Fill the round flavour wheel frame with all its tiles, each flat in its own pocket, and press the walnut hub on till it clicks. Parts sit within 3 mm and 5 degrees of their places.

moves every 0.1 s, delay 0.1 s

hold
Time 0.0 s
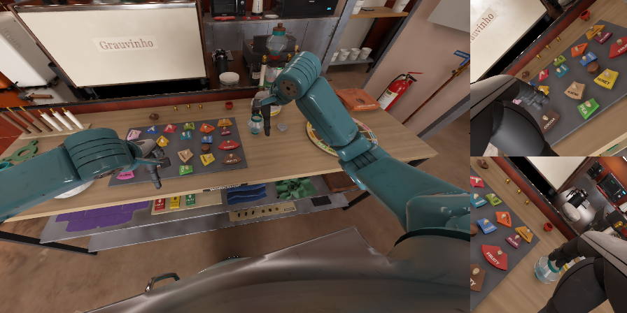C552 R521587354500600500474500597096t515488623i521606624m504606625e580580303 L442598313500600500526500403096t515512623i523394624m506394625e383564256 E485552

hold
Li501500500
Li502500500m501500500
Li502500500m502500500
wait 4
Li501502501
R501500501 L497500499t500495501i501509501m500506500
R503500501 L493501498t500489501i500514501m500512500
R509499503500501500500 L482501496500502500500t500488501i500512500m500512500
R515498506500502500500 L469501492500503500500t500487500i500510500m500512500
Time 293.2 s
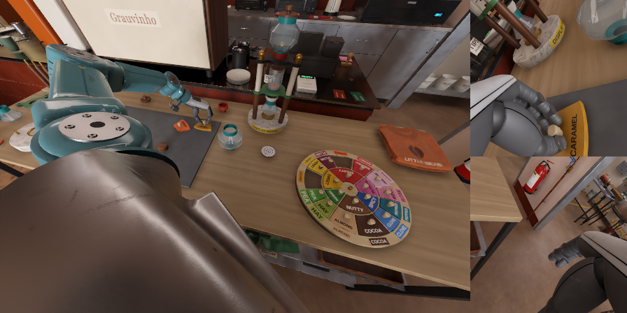C552 R622580179500600500595500532096t515488623i521606624m504606625e569584131 L461623398500600500406500465011t515467624i524441626m507441625e415540335 E552552

Lt500499500i500502500m500501500
Lt500495499i500503499m500503499
Lt501492498i499505499m499504499
L500499500i499504499
L500495500t501493498m500504499
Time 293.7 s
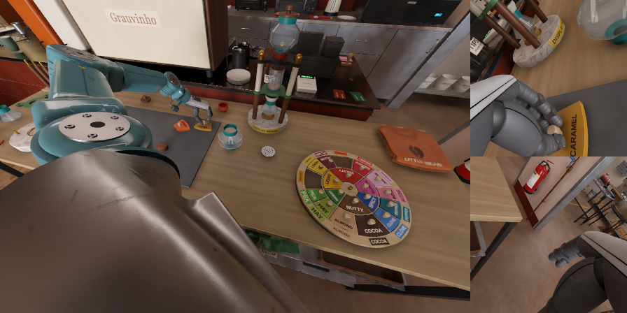C552 R622580179500600500595500532096t515488623i521606624m504606625e569584131 L461623398500600501406500465008t515465624i524443625m506442625e415540335 E552552

L499490499t500493498i499504498
L498483496500501500500
L495478489500503500500
L490476477500506500500
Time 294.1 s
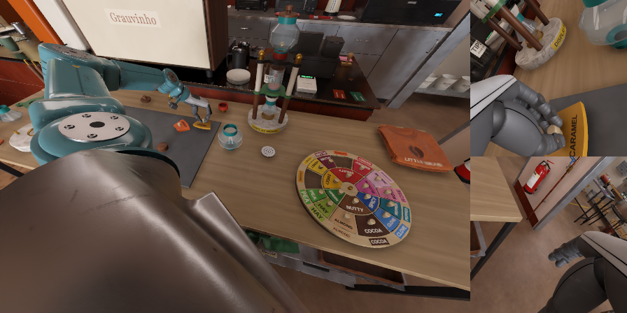C552 R622580179500600500595500532096t515488623i521606624m504606625e569584131 L461619398500600501406500465007t515465624i524443625m507442625e413538333 E552552

L486476463499510500500e472489471
L483481449499514500500e469490464
L483488438499518499500
L488495432499521500500
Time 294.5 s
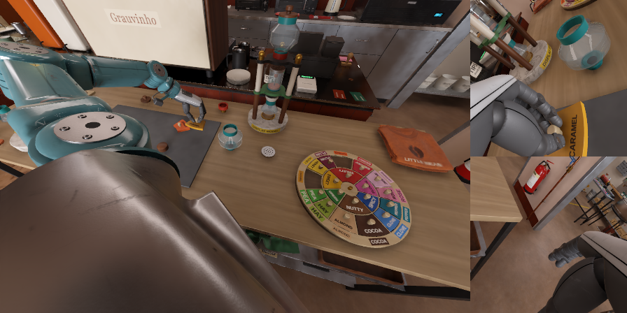C552 R622580179500600500595500532096t515488623i521606624m504606625e569584131 L456609383500600501402500478007t515465624i524443625m507442625e402534322 E552552

L496498430499523500500
L507500430499525500500
L518501433499527500500
L532501439499527500500
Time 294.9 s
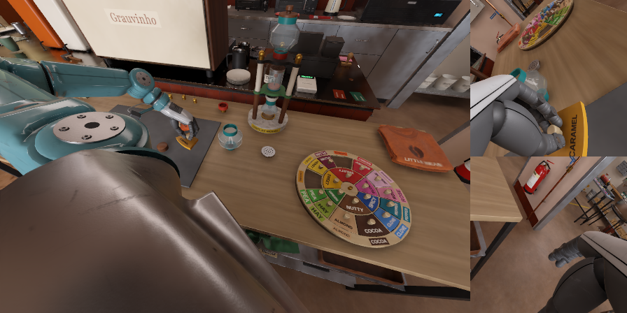C552 R622580179500600500595500531096t515488623i521606624m504606625e569584131 L454607354500600501401500511007t515465624i524444625m507442625e393530307 E552552

L544501447499526500500
L554501456499525500500
L561500464499524500500
L566500471499522499500
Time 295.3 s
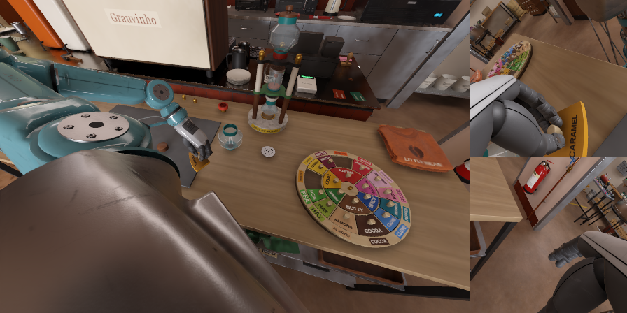C552 R622580179500600500595500531096t515488623i521606624m504606625e569584131 L471608331499600501412499547007t515465624i524444625m507442625e396529313 E552552

L568500477499520499500
L570500483499518499500
L571500488500517500500
L572499491500516500500e577525538
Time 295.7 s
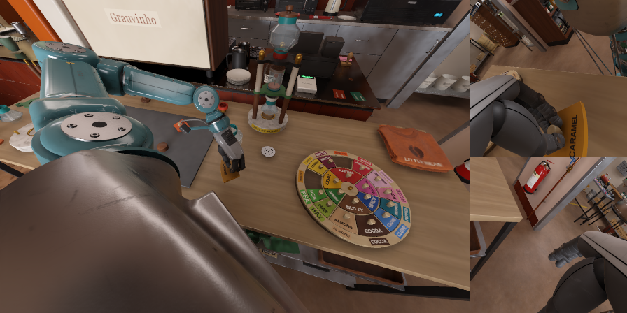C552 R622580179500600500595500531096t515488623i521606624m504606625e569584131 L500608321500600500430500572007t515465624i524444625m507442625e417539337 E552552

L573499494500515499500e581519528
L573500496500514499500e582516517
L572500498500514499500e581514507
L572500499500513499500t501492498i500503499e580509498
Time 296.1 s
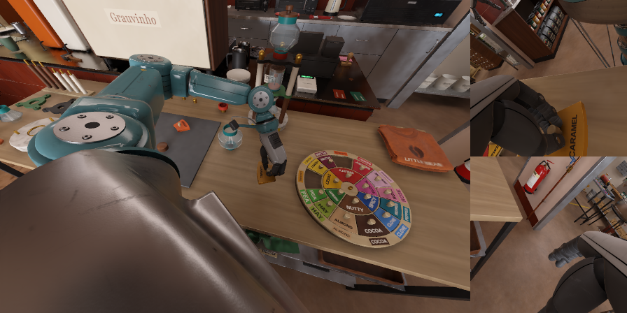C552 R622580179500600500595500531096t515488623i521606624m504606625e569584131 L530608319499600500448500585007t515465624i524444625m507442625e451548349 E552552

L571502501501512499500
L564507502501510499500
L555512503500509500500
L539517503500506500500
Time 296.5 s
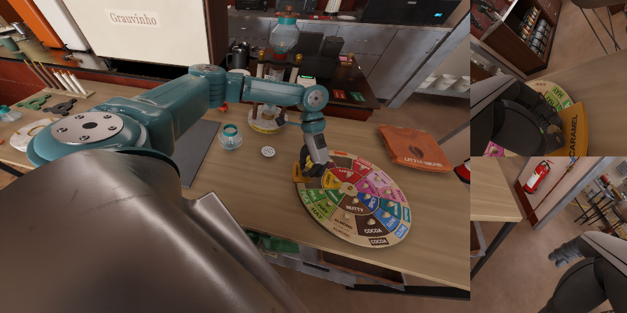C552 R622581179500600500595500531096t515488623i521606624m504606625e569584131 L560609319500600500464500593007t515465624i524443625m507442625e484553346 E552552

L525518502501504499500
L511515501
L504511501
hold
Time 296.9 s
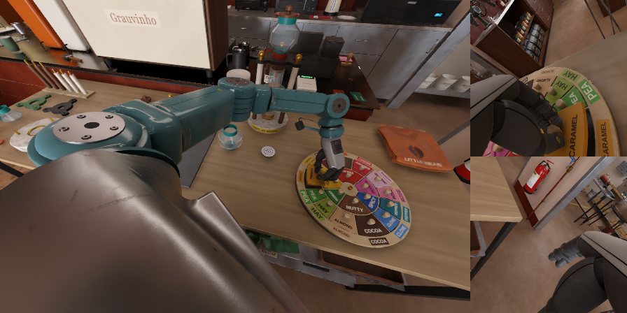C552 R622581179500600500595500532096t515488623i521606624m504606625e569584131 L572616320500600500470500596007t515465624i524443625m507442625e499556338 E552552

L500502500
hold
hold
L499501501500497500500
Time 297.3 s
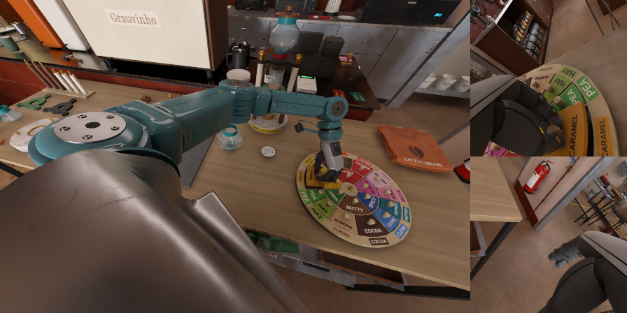C552 R622581179500600500595500532096t515488623i521606624m504606625e569584131 L572617320500600500470500595007t515465624i524443625m507442625e499557338 E552552

L499503500500495500500
L499504500
L500505500t502493498m499504498
L500506500
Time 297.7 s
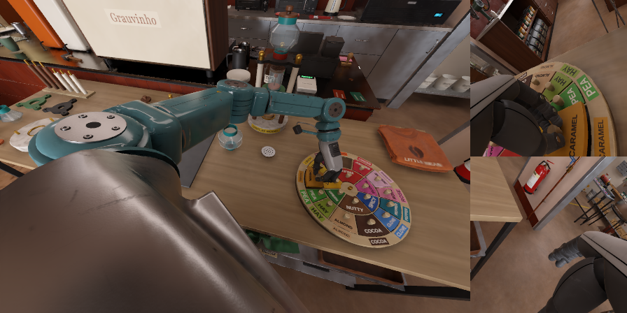C552 R622581179500600500595500532096t515488623i521606624m504606625e569584131 L572618320500600500466500594007t515465624i524443625m507442625e498558338 E552552

L500506499
L500506500
L500505500
L500504500
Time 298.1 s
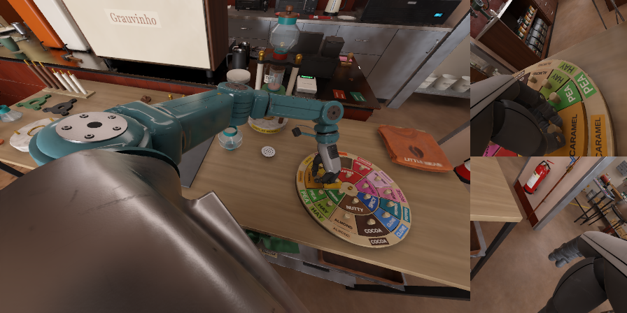C552 R622581179500600500595500532096t515488623i521606624m504606625e569584131 L572621320500600500466500594007t516464624i525443625m506443625e498559338 E552552

L500503500
hold
hold
Lt500496499i499502500m500502500
Lt500499500i500499500m500500501
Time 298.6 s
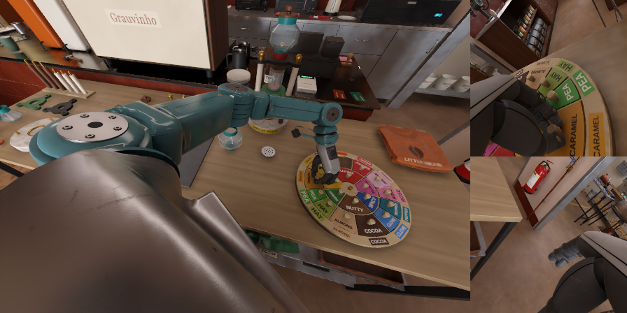C552 R622581179500600500595500532096t515488623i521606624m504606625e569584131 L572622320500600500466500594008t516465624i524442625m506442625e498560337 E552552

Lt500501500m500499500
Lt500501500i500498500m500498500
Lt500502500i500498500m500497500
Lt500503500i500497500m500497500
Lt500508500i500492500m500493500
hold
Lm500495500
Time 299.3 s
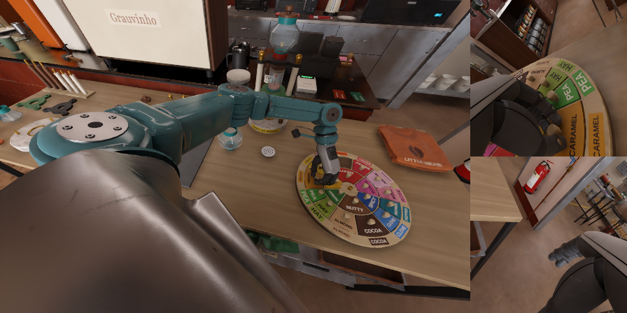C552 R622581179500600500595500532096t515488623i521606624m504606625e569584131 L572622320500600500466500594017t516469624i525438625m506438625e498560337 E552552

Lt499502500
Li499499500
Lm501499500
Lt500499500
L500499500
L500495500e500494502
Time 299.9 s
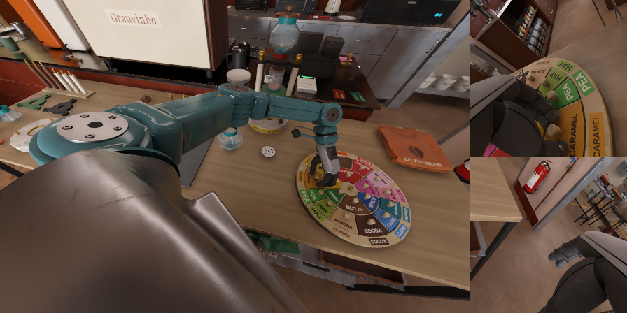C552 R622581179500600500595500532096t515488623i521606624m504606625e569584131 L572622320500600500466500594027t515474624i524433625m507432625e498560337 E552552

L500491500
L499482501500499500500
L497472502500498500500
L490462506500494500500
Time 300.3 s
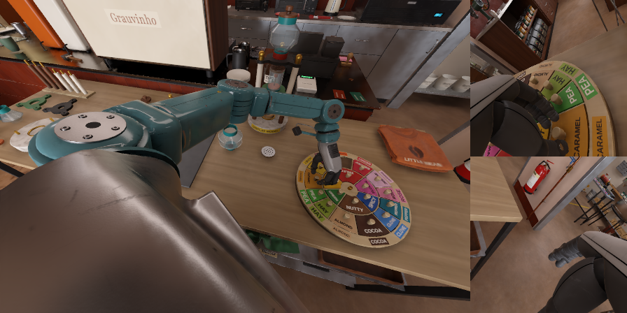C552 R622581179500600500595500532096t515488623i521606624m504606625e569584131 L572618320500600500466500594026t515473624i523433625m507432625e498557339 E552552

L478457511500490500500
L465454519499483500500e449476524
L453454526499477500500e433473523
L444459530499473500500e423477516
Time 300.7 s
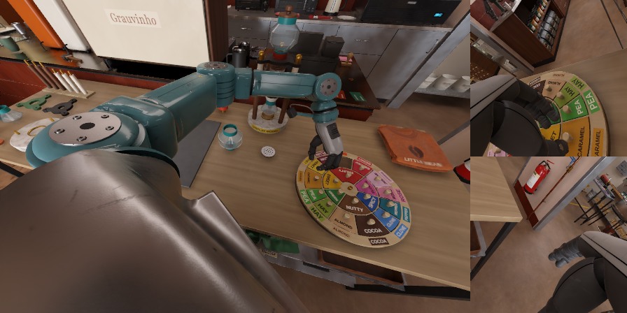C552 R622581179500600500595500532096t515488623i521606624m504606625e569584131 L563600325500600501452500588026t515473624i523433625m507432625e483549347 E552552

L439465532499471501500e418482506
L437474533499470501500e418485496
L437485533500470500500
L437494533500470500500
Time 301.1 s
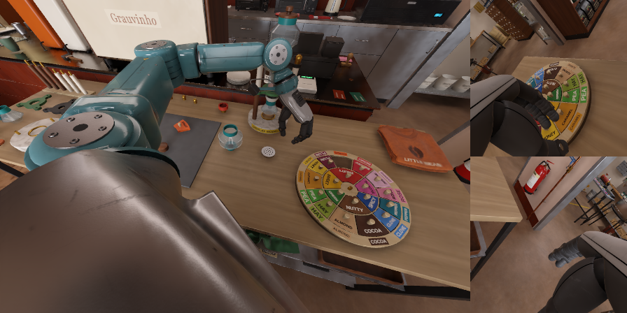C552 R622581179500600500595500532096t515488623i521606624m504606625e569584131 L538585338500600500420500560026t515473624i523433625m507432625e450540350 E552552

L437499534499470501500
L438500534499470501500
L438500534500470501500e445496465
L437500534500469501500e451497461
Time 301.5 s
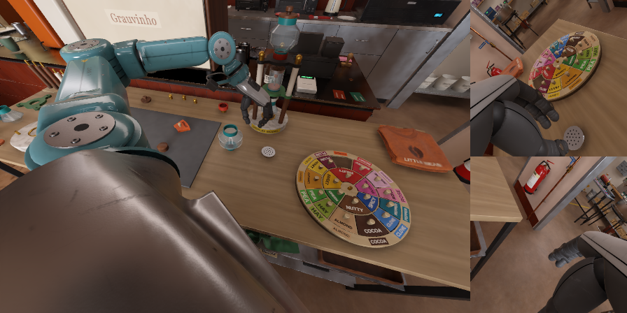C552 R622581179500600500595500532096t515488623i521606624m504606625e569584131 L512584352501600500402501520026t515473624i523433625m507432625e420538339 E552552

L438500534500469500500e459498461
L438500533500470500500e467497463
L438501533500470501500e472497465
L437506534500470501500
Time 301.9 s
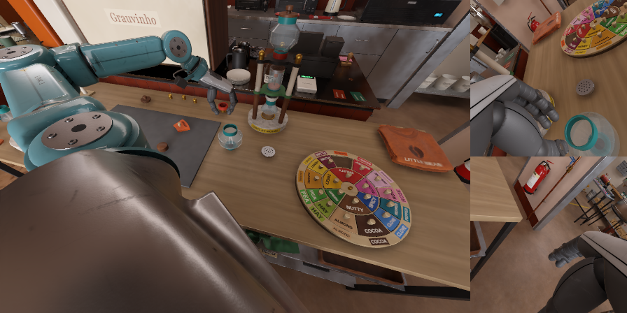C552 R622580179500600500595500532096t515488623i521606624m504606625e569584131 L485583366501600500403501474026t515473624i523433625m507432625e402536322 E552552

L437514534501470500500
L438524533500470501500
L439533533500470501500e493499486
L442539532501472501500e496502492
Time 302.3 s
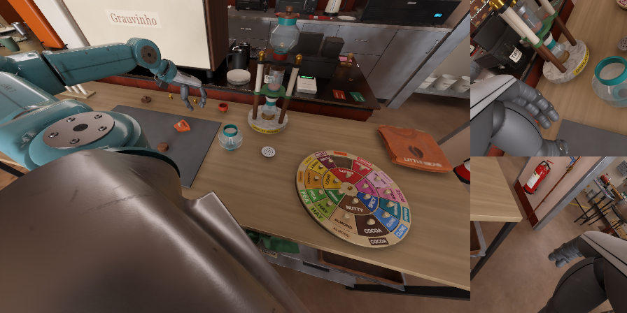C552 R622581179500600500595500532096t515488623i521606624m504606625e569584131 L458589381500600500424500435026t515473624i523433625m507432625e394535311 E552552

L448542528501475500500
L459541522500480500500
L473539515500486501500
L486532509501492501500
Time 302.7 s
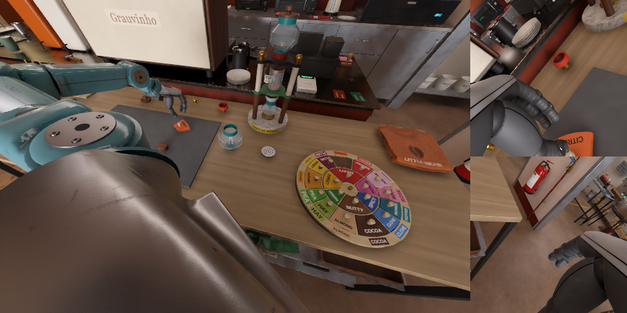C552 R622580179500600500595500532096t515488623i521606624m504606625e569584131 L436606392501600500453500412026t515473624i523433625m507432625e394535310 E552552

L495523504
L499514501
hold
hold
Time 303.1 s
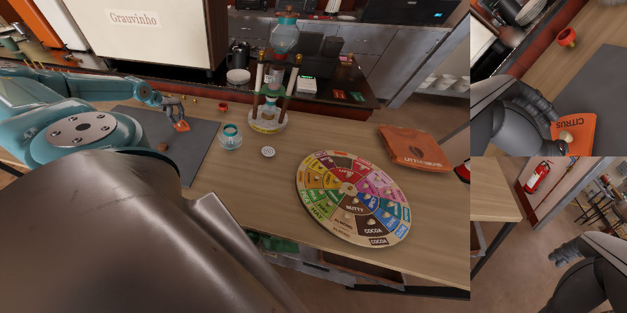C552 R622581179500600500595500532096t515488623i521606624m504606625e569584131 L432616395500600500459500409026t515473624i523433625m507432625e396537313 E552552

hold
L500506500t500494500i500506500m500506500
L500512499t500490500i500511500m500511500
L500514500t500496499i500502499m500502499
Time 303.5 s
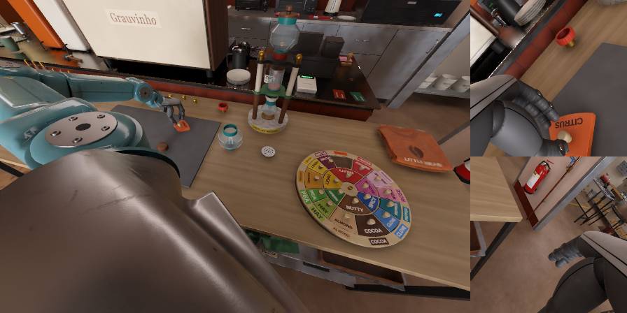C552 R622581179500600500595500532096t515488623i521606624m504606625e569584131 L432618395500600500459500409024t515472624i524434625m507434625e396537314 E552552

L500513500t500499500i500502500m500501500
L500508500t500497500i500503500m500504500
Lt500497500i500503500m499503500
Lt500499500
